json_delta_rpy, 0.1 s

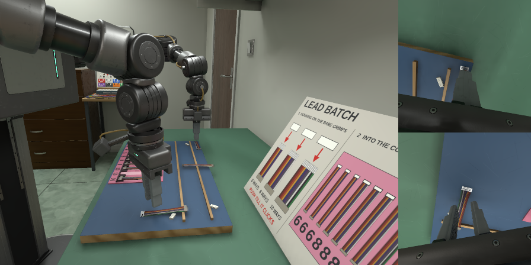R 579 -216 62, 5 5 -100, -72 70 0, 23. L 577 290 45, 2 -3 -100, 95 32 1, 0. Camera 750 -638 339, -16 95 -28, 98 18 2

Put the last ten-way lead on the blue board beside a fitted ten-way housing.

{"right": {"position": {"x": -2.1, "y": -0.5, "z": -1.0}, "rotation": {"roll": 0.1, "pitch": 0.1, "yaw": -6.1}}}
